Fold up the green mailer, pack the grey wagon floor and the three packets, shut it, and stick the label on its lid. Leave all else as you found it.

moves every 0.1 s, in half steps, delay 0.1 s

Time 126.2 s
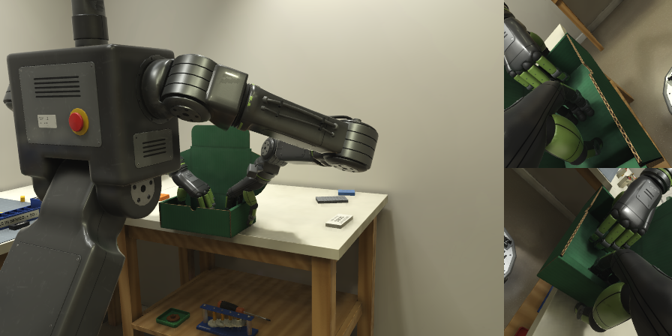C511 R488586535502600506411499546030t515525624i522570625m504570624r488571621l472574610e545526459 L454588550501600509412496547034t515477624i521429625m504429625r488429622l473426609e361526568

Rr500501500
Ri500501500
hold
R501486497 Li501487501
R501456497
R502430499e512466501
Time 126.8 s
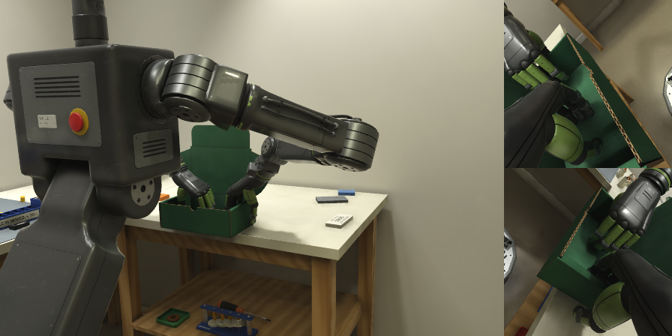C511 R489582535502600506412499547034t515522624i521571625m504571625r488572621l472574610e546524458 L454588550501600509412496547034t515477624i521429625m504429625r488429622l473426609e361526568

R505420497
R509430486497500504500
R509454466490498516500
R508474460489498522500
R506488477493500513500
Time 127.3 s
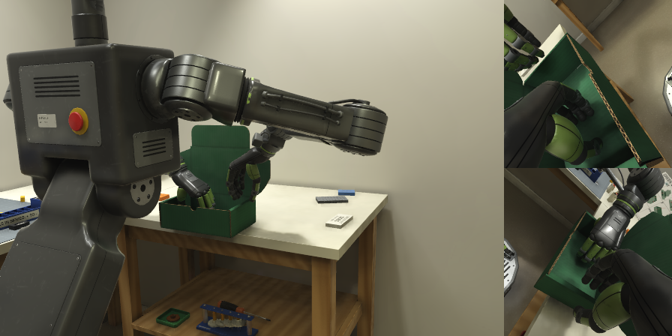C511 R490567530495600502411494546034t515522624i521571625m504571625r488572621l472574610e549517455 L454588550501600509412496547034t515477624i521429625m504429625r488429622l473426609e361526568

R501496493497500504500
hold
R498500501
hold
hold
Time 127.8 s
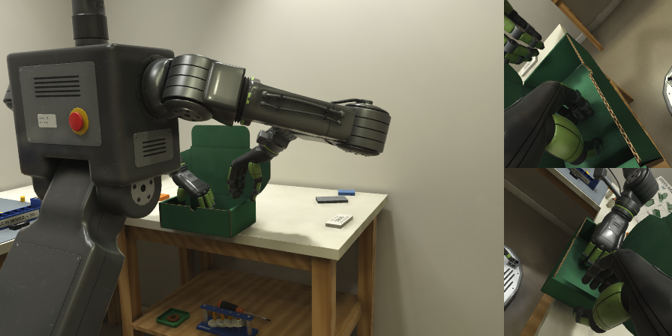C511 R490567528491600500412492546034t515522624i521571625m504571625r488572621l472574610e549517452 L454588550501600509412496547034t515477624i521429625m504429625r488429622l473426609e361526568

R502502499
R502504499
Li501487502
hold
hold
R503502501500498500500
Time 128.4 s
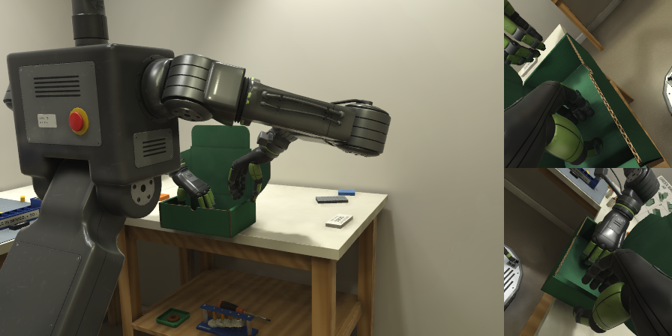C511 R491567528491600500412492546034t515522624i521571625m504571625r488572621l472574610e549517452 L454588550501600509412496547034t515477624i521429626m504429625r488429622l473426609e361526568

R504506503500496500500
R503512501
R504514498
R504516498
R502516499
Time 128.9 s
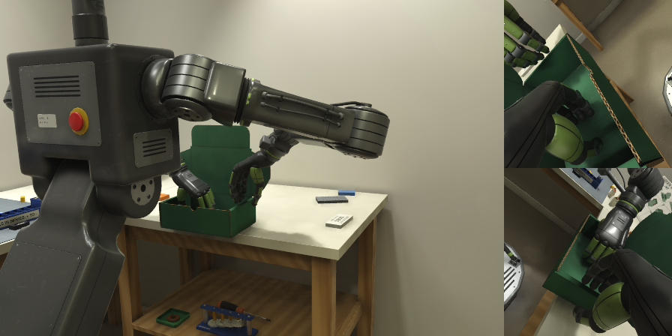C511 R492571529491600500411492545034t515522624i521571625m504571625r488572621l472574610e549519452 L454588550501600509412496547034t515477624i521429626m504429625r488429622l473426609e361526568

R501516497
R503520496
R506526495m500502502
R506530495m500503503 L496514497
R509530495 L501494497501496506500
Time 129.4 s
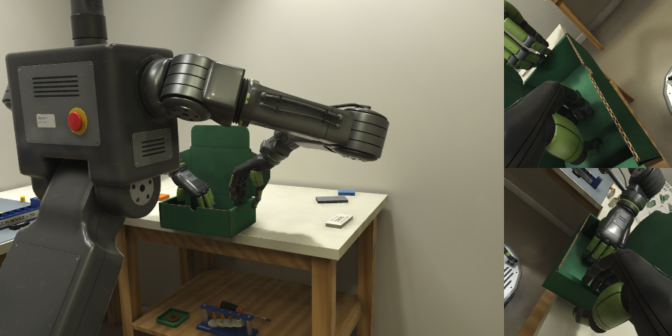C511 R491572529490599503411490544033t515522624i521571625m504570622r488572621l472574610e548520452 L454587550501600510412496546034t515477624i521428626m504429625r488429622l473426609e361526568

R509524495i500500501m500502504 L504466500500494504500
R506508495494500497500 L506430503501496502500i501495499
R504490498m500504505 L497410506i500508498
R495480512498500492500m500506506 L482418509i499511498
R486478525504500486500m500504504 L465436516i499510499
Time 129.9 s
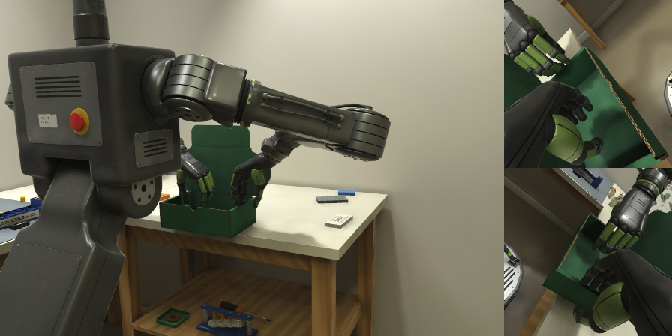C511 R492570530492600501411493544035t515522624i521571626m504573627r488572621l472574610e549519453 L453571551498600510410494544036t515477624i522424625m504429625r488429622l473426609e359519570

R481490533508500485500m500500499 L451462531499500498500
R485512531508502485500m500498497e495498534 L442490544495500496500
R491530518 L452514546495500494500
R497536506503500496500m500499499 L469530535495500496500e466502486
R502524499 L486538516
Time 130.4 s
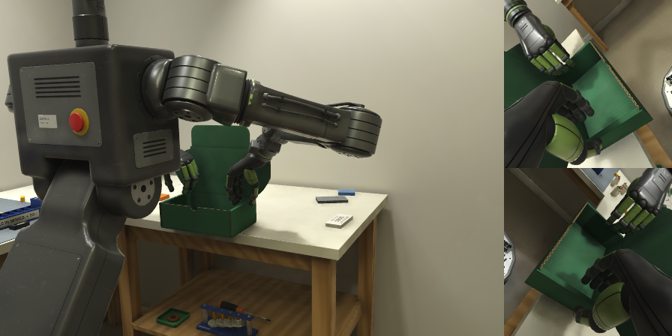C511 R489574537502600506410499544034t515522624i521571626m504572625r488572621l472574610e547520460 L441570561502600507410499544034t515477624i521429625m504429625r488429622l473426609e346516567

R503510496 L497538504
L501524497500500500500
hold
hold
hold
hold
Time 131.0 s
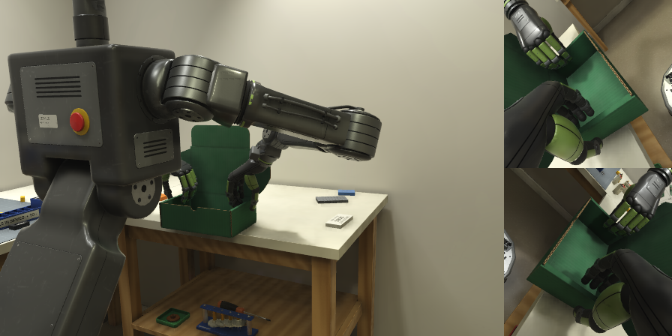C511 R490576536502600506410499544034t515522624i521571626m504572625r488572621l472574610e547521460 L441575562502600506410499544034t515477624i521429625m504429625r488429622l473426609e346518566

hold
R499496498
L498498496
hold
L499498498
hold
R501494497 L499492498
R501468493499500503500 L496468497497500499500
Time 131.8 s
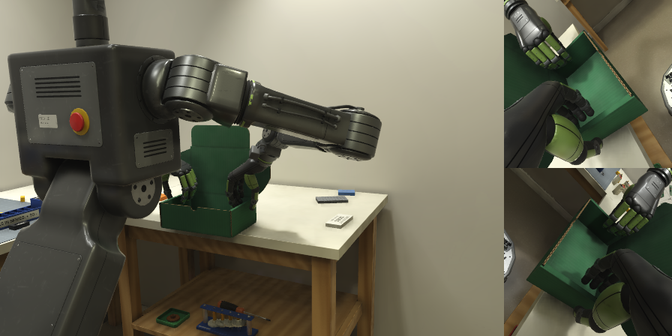C511 R490576536502600506410499544034t515522624i521571626m504572625r488572621l472574610e547520460 L441575562502600506410499544034t515477624i521429625m504429625r488429622l473426609e345517566

R502446487497500506500 L488448495493500499500
R508456469493498513500 L472456490486500499500
R512480455489498517500 L459480486478500498500
R510498468491498514500 L471496488485500497500
R503506489 L489506497
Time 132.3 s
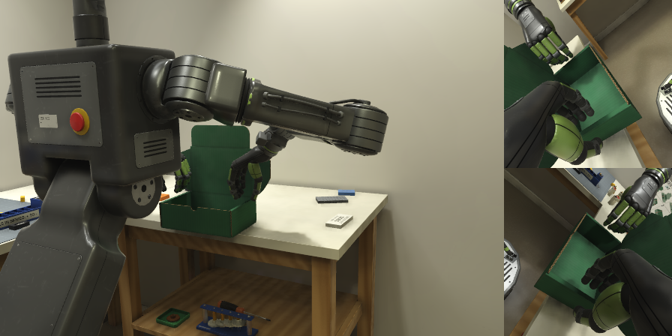C511 R492567529492600501410493544034t515522624i521571626m504572625r488572621l472574610e549517453 L434567559504600495410506543034t515477624i521429625m504429625r488429622l473426609e339515563

R502512499 L498512501
R502516499 L498516501
R501516497 L497516499
R500514496 L497514499
R500514496 L496514497
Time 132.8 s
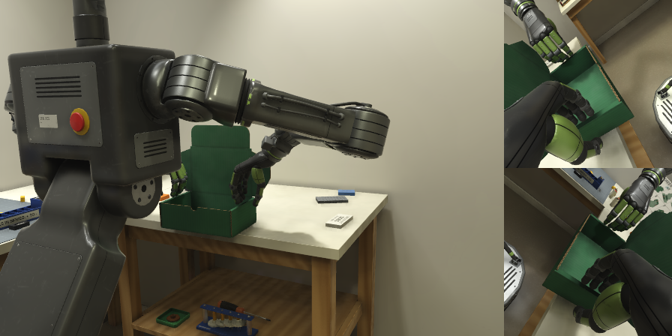C511 R492571529491600500410492543034t515522624i521571626m504572625r488572621l472574610e549519453 L434571559505600494410507543034t515477624i521429625m504429625r488429622l473426609e339516563

R503518496m500500501 L495518498
R504524495 L494524501
R504530495i500500499 L494528501m500499502
R504530495m500501503 L494528501m500500503
Ri500501500m500501504
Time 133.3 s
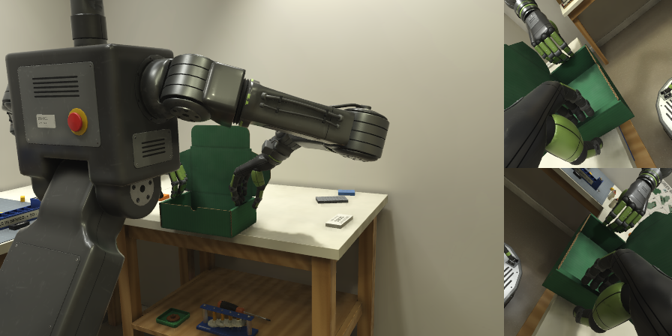C511 R492572529490599503410490543033t515522624i521570625m504571622r488572621l472574610e548520452 L434571559507600495410509543033t515477624i521429625m504429623r488429622l473426609e338517563

Rm500501504 Li500499501m500499504
hold
R506524495i499502500m500501505 L492524502t500501500m500499505
R506508495 L494508501m500498505
R504492498493500495500m500502505 L498492501m500498505
R495482512497500490500i500500501m500502504 L512482501505498509500m500498504e516484514
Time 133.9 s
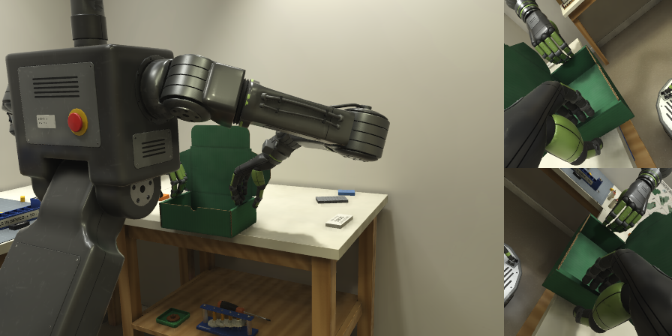C511 R492571529490599502410490543035t515522624i520572625m504571626r488572621l472574610e549520452 L434571559507600494410509543034t515478624i521429626m504429626r488429622l473426609e338517562

R488478524502502487500i501499500 L524478503513498507500
R485492533508502485500m500500499 L531492504515500503500m500501498
R486512530508500485500m500499497 L530512505517500502500
R491530518506500490500e493506522 L517530502m500501497
R497536506 L504536500504500500500
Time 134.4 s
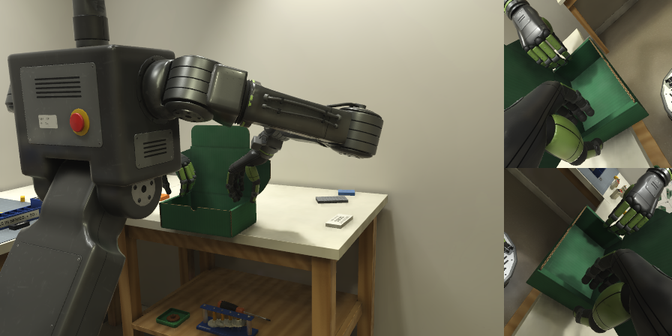C511 R490572537502600506410499544034t515522624i521571625m504572626r488572621l472574610e547519460 L441572561502600505410500543035t515478624i521429626m504429626r488429622l473426609e345516566

R499524498 L499524498
hold
L499500498
hold
Rt500504500i500496500m500495500r500496500l500496500 Lt500496500i500507499m500505500r500505500l500504500
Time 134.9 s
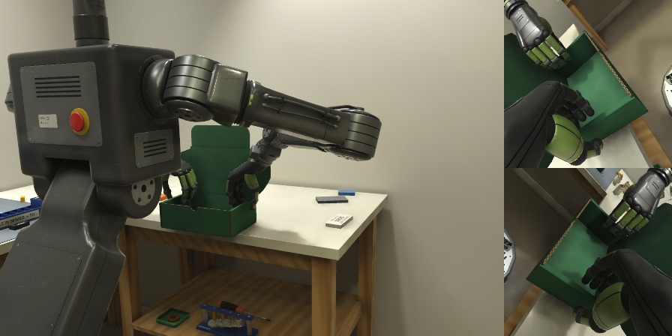C511 R490575537502600506410499544034t515522624i521571625m504572625r488572621l472574610e547520460 L441575562503600506410500543035t515478624i521429626m504429625r488429622l473426609e345517566

hold
Rt500504500i500496500m500495500r500496500l500496500 Lt500496500i500506500m500505500r500505500l500504500
Rt500504500i500496500m500495500r500496500l500495500 Lt500496500i500504500m500505500r500505500l500505500
Ri500496500m500495500r500496500l500495500 Li500504500m500505500r500505500l500505500
Rt500504500i500496500m500494500r500496500l500494500 Lt500496500i500505500m500505500r500505500l500505500
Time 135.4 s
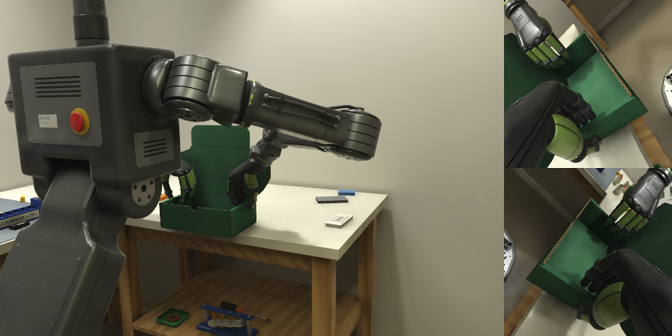C511 R490575537502600506410499544021t515528624i521565625m504564626r488566621l472567610e547520460 L441575562503600506410500543020t515472624i521438625m504437625r488437622l473433609e345517566

Rt500504500i500496500m500494500r500496500l500494500 Lt500496500i500504500m500505500r500505500l500505500
Rt500504500i500496500m500494500r500496500l500494500 Lt500496500i500505500m500505500r500505500l500506500
Rt500504500i500496500m500494499r500496500l500494500 Lt500496500i500505500m500505500r500505500l500506500
Rt500504500i500496500m500499499r500496500l501494500 Lt500496500i500503500m500503500r500506500l500506500
Rt500504500i500496500r500496500l501494500 L499498498t500496500i500500499m500500499r500501499l500506500
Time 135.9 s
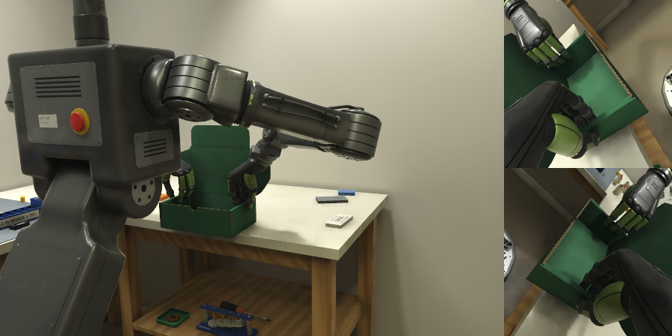C511 R490575537502600507410499544009t515534624i521559625m504558626r488559621l472557610e547520460 L441575561503600506410500543008t515466624i521443626m504443626r488444622l473442610e345517566

Rt500504500i500495500r500496500 Lt500498500l500505500
Rt500501500i500499500r500494500l500499499 Lt500496499i500505499m500503499r500502499l500504500
Rt500506498i499497499m500498499r500499500 Lt501491497i500508498m500505499r500502499
Rt501511496i499495498m500497499r500498499 Lt501487495i499510497m500506498
Rt501514495i499493497m500496499r500497499 Lr500503499
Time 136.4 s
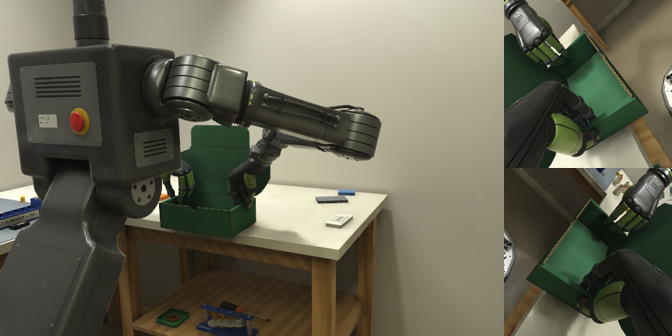C511 R490575537502600507410499544007t515536624i521557626m504558625r487557622l473554609e547520460 L441575561503600506410500543006t515465624i521444625m504444625r488444622l473448610e346517566

Rr500497499 Li499509497r500502499
Rt501513495i500492497m500495498l500499500
Rr501496498
hold
Rt501513496
Rr500498499
R502498499 L498498501
R507498510 L504498512
R513500525 L513498525
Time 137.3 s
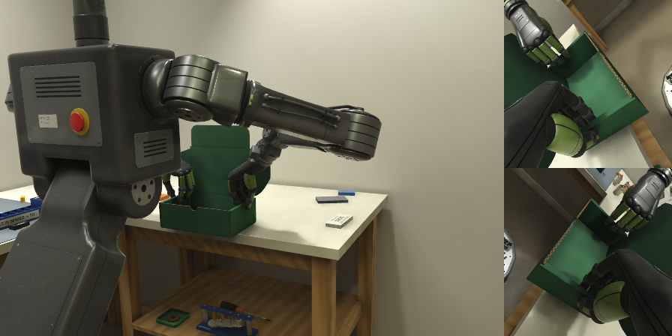C511 R490575537502600507410499544005t515537624i521557625m504557625r487557622l472553609e547521461 L441575562503600506410500543005t515464624i521444625m504444625r487444621l473448610e346518566

R518500534 L519498535
R523498540 L522496542
R525498543500502500500 L524496546500502500500
R527500547 L526498550
R526500550500502500500 L527498551
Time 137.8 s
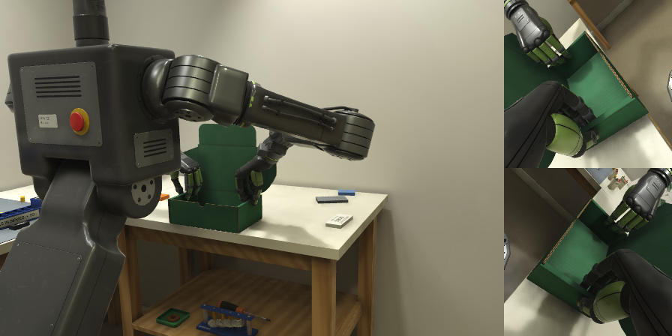C511 R496576548502600506410499544006t515537624i521557625m504557625r487557622l472553609e544522468 L447575573502600505410500544005t515464624i521445625m504444625r487444621l473448610e354519569

R527498551 L528496553
R531498554 L530496557502502499500
R531500554502502499500e481496546 L530498557e551496511
R529500555e479494547 L530498557
R528498553500502500500 L531496554
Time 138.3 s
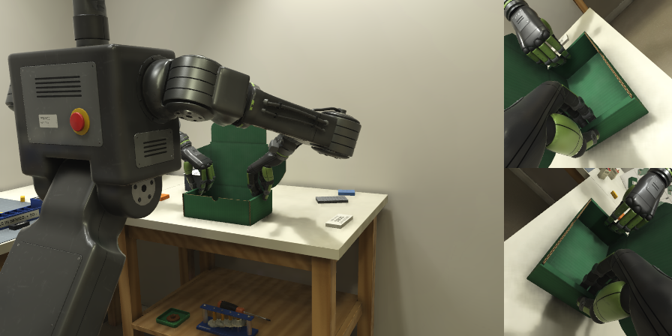C511 R503576561502600506411499545005t515537624i521557625m504557625r487557622l472553609e541522477 L454575587503600505411500545005t515465624i521445625m504444625r487444621l473448610e364519571

R529498550500502500500 L529496550500502500500
R526500550 L527496551
R523500544m501496499r501497499 L524498546
R520498539 L523498540502500499500
R518498534 L520496534
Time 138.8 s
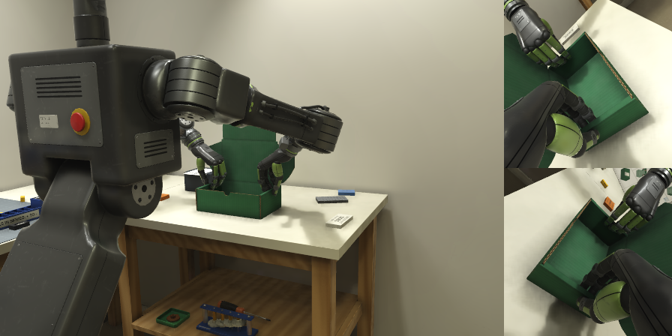C511 R511576577502600506411499546006t515537624i521557625m504557625r488557621l472553609e532520493 L463575603503600505411500546005t515465624i521445625m504444625r487444621l473448610e383519572

R514500527500502500500 L515496528
R507500514 L508496516
hold
hold
hold
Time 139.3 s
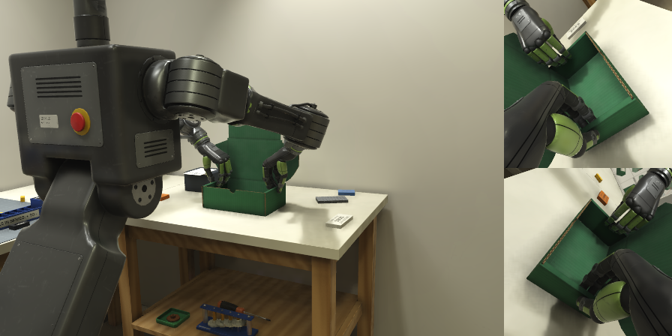C511 R514576582502600506411499546006t515537624i521557625m504557625r488557621l472553609e528519497 L466575608503600505411500546005t515465624i521445625m504444625r487444621l473448610e389518571

Rt500510497i499494498m500498499r500498499 Lt501490497i500506498m500503499r500501500
Rt500503499i500498500m500499500r500499500 Lt500497499i500502499m500501499r500501500
Rt500499500i500501500m500501500r500501500l500501500 Lt500501500i500499500m500499500r500499500l500499500
Rt500497500i500503500m500503500r500503500l500504500 Lt500503500i500497500m500497500r500497500l500496500
Rt500495500i500505500m500505500r500504500l500506500 Lt500505500i500495500m500495500r500496500l500495500
Rt500485500i500516500m500513500r500515500l500518500 Lt500514500i500483500m500488500r500490500l500482500
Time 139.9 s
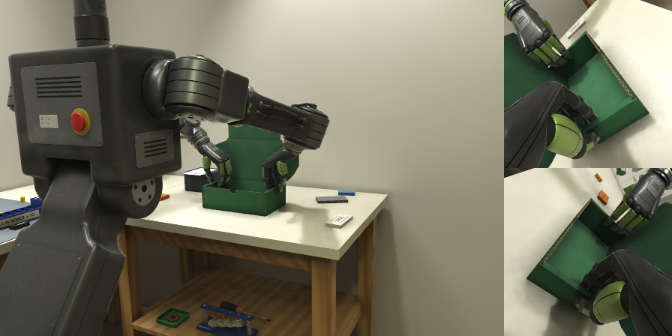C511 R514576582502600506412499547012t515533624i521560625m504560625r488560621l472557609e528519497 L466575608503600505411500546012t515468624i521442625m504441625r487441621l473445610e389518571

Rt500488500i500513500m500512500r500513500l500516501 Lt500510500i500486500m500487500
Ri500508500l500512500 Lr500491500
Rl500505500 Lr500493500l500493499
hold
R499496498
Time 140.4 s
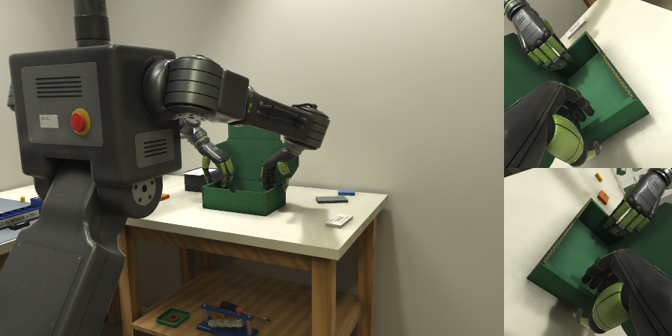C511 R514576582502600506412499547036t515521624i521572626m504572625r488572621l472574609e528519497 L466575608503600506411500546035t515478624i521428625m504428625r487428621l473426609e389518571

hold
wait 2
R498492496 L498492496
R499470498 L498470496
R503446492502502499500 L492446497
R512440467503506501500e540476461 L466440491499494498500e447476512
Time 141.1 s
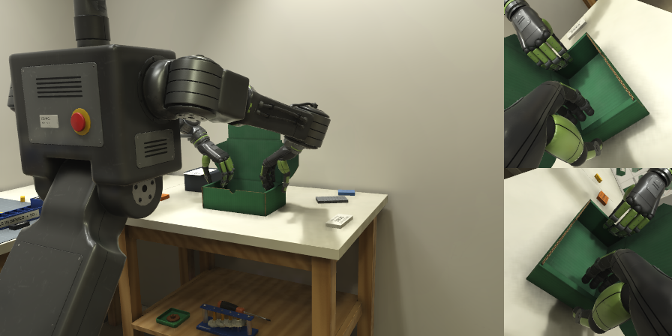C511 R514572582502600506412499547036t515521624i521572626m504572625r488572621l472574609e530517496 L465571608503600505411500546036t515479624i521428625m504428625r487428621l473425609e387516572

R520452435502512504500 L436450482498488496500e408482510
R522462416502516504500 L417464471498486496500e390490501
R520474406502516504500 L411474463498486496500
R510486402501514506500 L414486453498486496500
R501494402500512504500 L419494445496486497500
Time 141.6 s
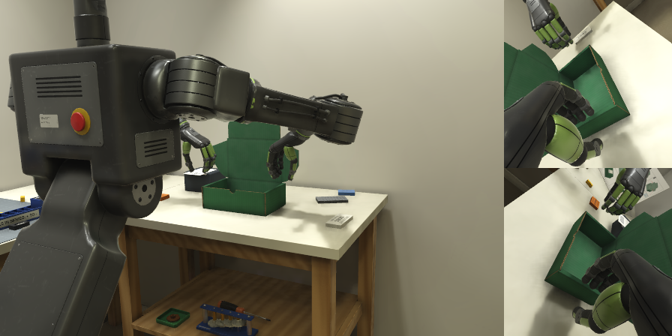C511 R519562563501600508418496557036t515521624i521572626m504572625r488572621l472574609e546515470 L447560602505600505407503536036t515479624i521428625m504428625r487428621l473425609e356513571

R495496401500512504500 L422496442495488498500
R492496403498510505500 L423498439495490498500
R487498403497510504500 L425498435497490499500e411484456
R485498402499510503500 L426498433497490499500e416476452
R483498403499508503500 L430498431496490500500e423476448
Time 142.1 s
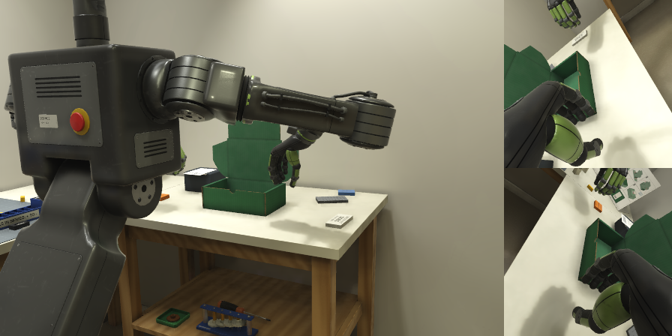C511 R517561536498600508425494566036t515521624i521572626m504572625r488572621l472575609e551512441 L426560585507600504403506525036t515479624i521428625m504428625r487428621l473425609e330509559

R480498411497508504500 L438498433496492500500e432478448
R486498444 L462498457e460484467
R495498482
hold
hold
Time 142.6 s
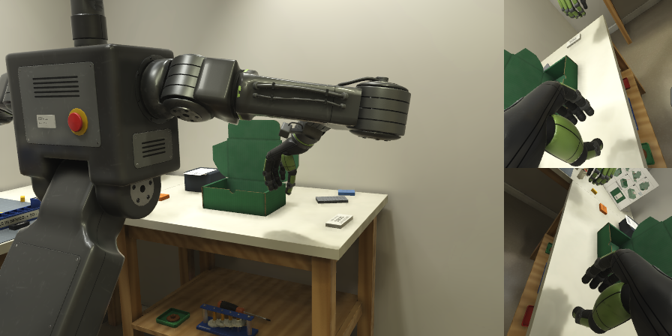C511 R514560520497600508428493569036t515521624i521572626m504572625r488572621l472575609e550508429 L415560573507600502402506520036t515479624i521428625m504428625r487428621l473425609e321506552

hold
hold
hold
R498498496 L498498496
hold
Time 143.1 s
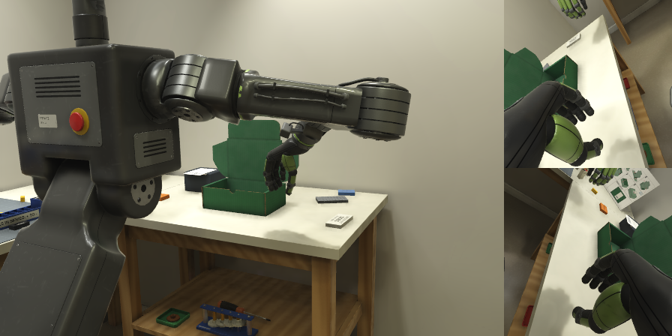C511 R514560521497600507428493569036t515521624i521572626m504572625r488572621l472575609e550508429 L415560574507600502402506520036t515479624i521428625m504428625r487428621l473425609e321506552

hold
hold
Lt500504501i500495501m501497500r500501500
Lt500514502i501487502m501489502r501511495l501506499
Lt501522502i502475501m501477502r502529475l504523491
Lt501525499i502476499m502472500r503531455l507536469
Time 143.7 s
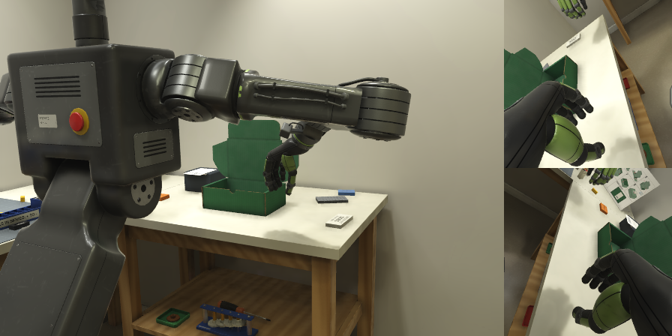C511 R514561521497600507428493569036t515521624i521572626m504572625r488572621l472575609e550508429 L415560574507600502402506520054t515488626i522418627m504421626r488436618l473430608e321506552

Lt500520497i501484497m502478498r502516458l505528459
Li501491497r501504476l501510466
Lr500500492l500500484
Ll500498493
Lr500499495l500499496
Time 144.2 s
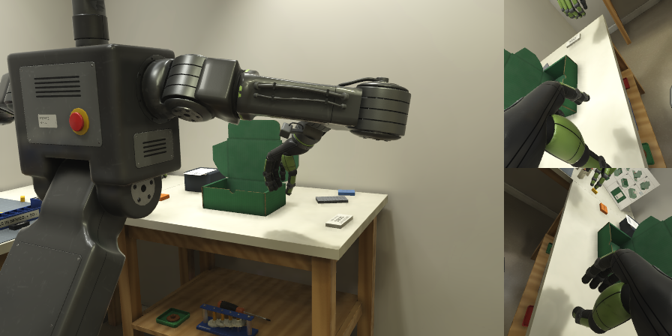C511 R514561521497600507428493569036t515521624i521572626m504572625r488572621l472575609e550508429 L415560574507600502402506520096t515512623i523398626m506394625r490461570l479462563e321506552

Rt500497501i500505501m500502500r500499500 Lr500500498l500500498
Rt500487502i501516502m500511502r500489495l501495499 Lr500500498l500500499
Rt500477501i501523501m501523502r501471475l504478490 Lr500500499
Rt500475498i502526497m502527500r502469455l507465469
Rt500480497m502522498r501484458l505474459
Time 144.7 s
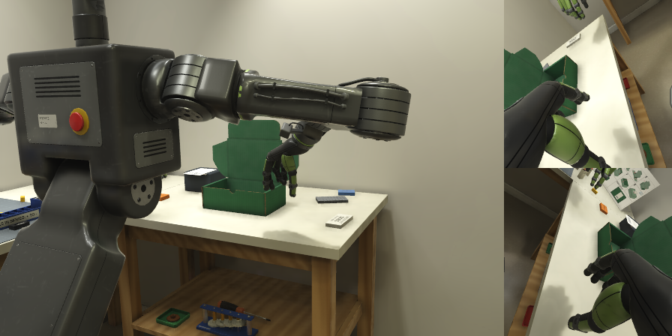C511 R514561521497600507428493569073t515503626i522593628m505589628r489549604l475558603e550508429 L415560574507600502402506520096t515512623i524398625m506394625r490460567l478461560e321506552

Rr500498475l502488466
Rr500501489l500499482
Rr501500495
Rr501500498l500501497
Rr500500499
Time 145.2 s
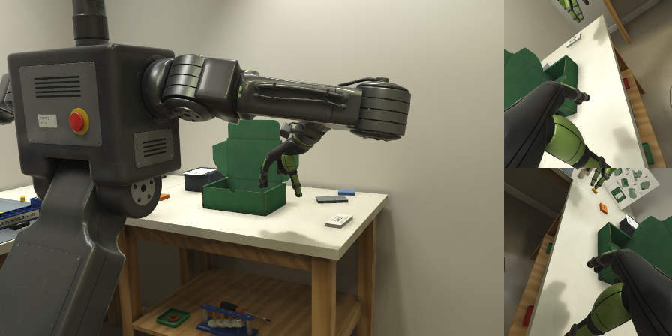C511 R514561521497600507428493569096t515488623i524605624m506606626r490540567l478539560e550508429 L415560574507600502402506520096t515512623i524398625m506394625r490460567l478461560e321506552

Rr500500499l501500499
hold
B501500500
B508500500
B519500500
B532500500
B542500500
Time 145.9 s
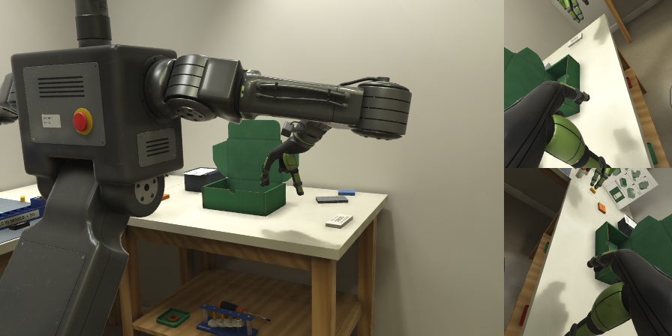C511 R516560524497600508428493569096t515488623i524605624m506606626r490540566l479539560e552508433 L417559577507600502402506520096t515512623i524398625m506394625r490460567l478461560e322506555

B549500500
R502500504 B552500499
B552500499
B547500500
L495496496 B539500500
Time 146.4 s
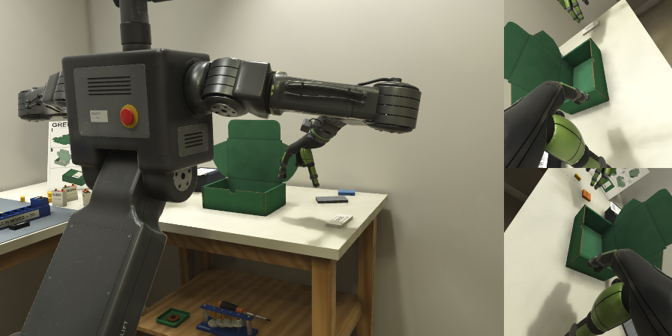C511 R531561552497600507428493569096t515488623i524605624m506606626r490540566l479539560e567507460 L432560605507600501402506520096t515512623i524398625m506394625r490460567l478461560e337506583

B529500500
B517500500
hold
hold
hold
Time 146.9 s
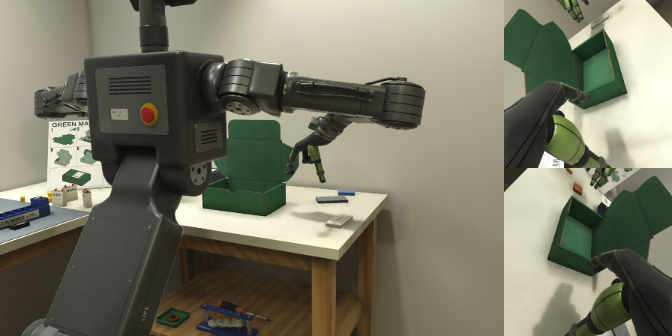C511 R534560558497600507428493569096t515488623i524605624m506606626r490540566l479539560e570507467 L435560612507600502402506521096t515512623i524398625m506394625r490460567l478461560e340505590

hold
hold
hold
hold
hold
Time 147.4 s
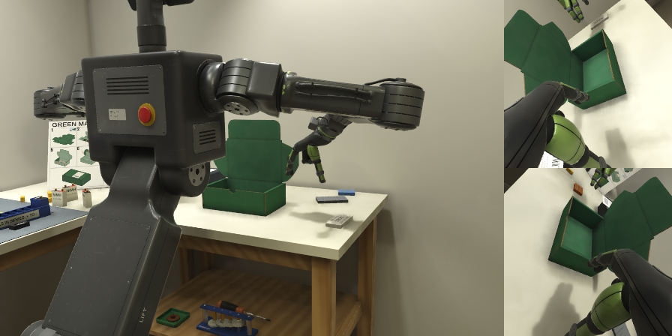C511 R535561559497600507428493569096t515488623i524605624m506606626r490540566l479539560e570508468 L435560612507600502402506520096t515512623i524398625m506394625r490460567l478461560e341506590

hold
hold
hold
hold
hold
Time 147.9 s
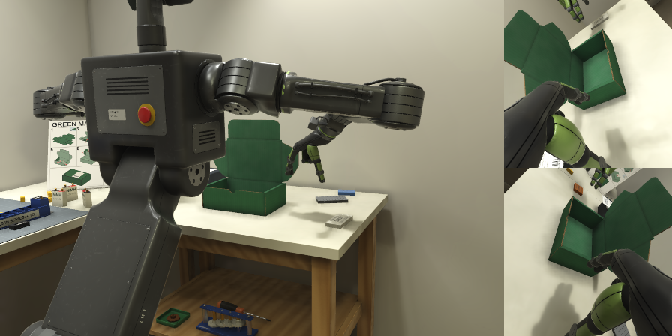C511 R534561559497600507428493569096t515488623i524605624m506606626r490540566l479539560e570507468 L435560612507600502402506520096t515512623i524398625m506394625r490460567l478461560e341506590

hold
hold
hold
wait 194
R535496511498516501500t500504501i500492501m500495500 L470508516499512503500t500494501i500502500m500505500
R570492522498532501500 L440520536498524505500i500502500
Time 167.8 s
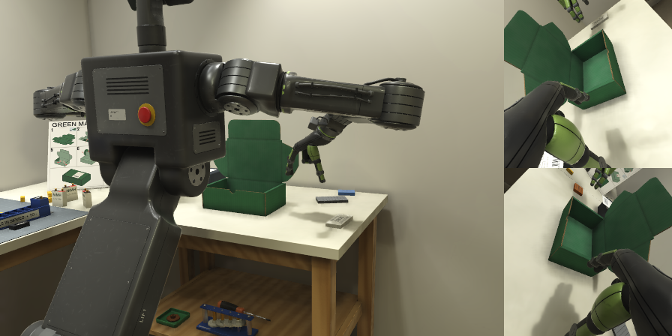C511 R535561559497600507429493570096t515488623i524605624m507606626r490540566l479539560e570507468 L435560612506600502403506522096t515512623i524398626m506394625r490460567l478461560e341506590

R576492532497536499500t500504501m500496500 L430528544498528505500t500496501i500499499m500501500
R563496542497536499500t500505500m500496500 L433532540498524505500t500493501i500498499m500502500r500499499l501500499
R541502555497538499500t500504501i500498501m500499500 L441538534498516505500t500500501i501494498l501500500
R523508565497538499500t500510502i500495501m500496500r500500498l500501498 L451544528500510504500
R513514568498536501500t500502500i500499500m500499500r500500499l500500499 L461550521
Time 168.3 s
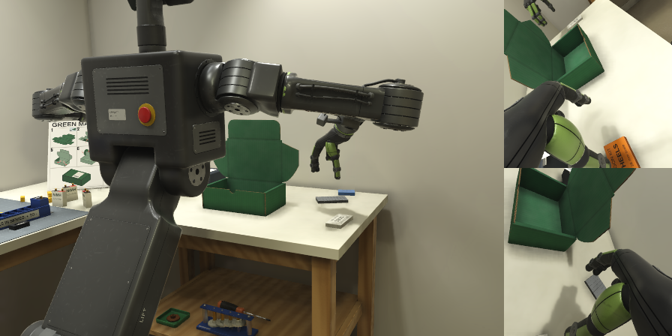C511 R552561571498600504458495590087t515496625i523596626m506599626r490540566l479539560e571510475 L417569623502600499409502541089t515505625i523403627m506400625r490460566l479461559e341508590

R512516570498536501500t500506500i500498500m500497500r500500499l500500499 L470550516
R512518575497536499500t500509500i500496500m500495500r500500497l500500497 L483532507
R512522578499536498500t500496499i500503500m500499500r500500501l500500501e493516576
R516532577499530498500m500502500
R521542570499522498500l500500502
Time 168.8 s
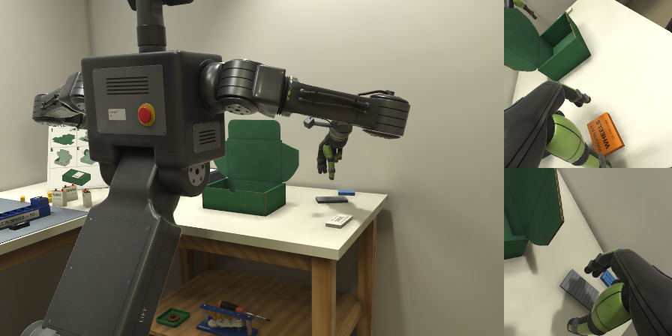C511 R556567592499600502490498599079t515502625i523595626m506595626r490540565l479539558e570515494 L411578626501600499409501542091t515506625i524402627m506400625r490459566l479461560e341509589

R522556554499512498500m500501500
R520560534502504499500
R512540514
R504512503
hold
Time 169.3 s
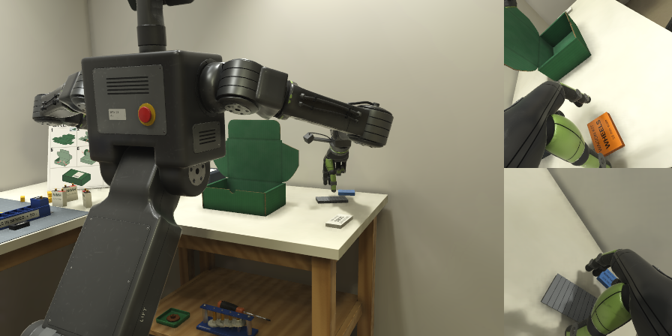C511 R561579603499600502498498600086t515497624i523597626m506597626r490540566l478539559e566521503 L412578626501600499409501542091t515506625i524402627m506400625r490459566l479461560e341509589

hold
hold
hold
L502498499
L504498500
R501498497
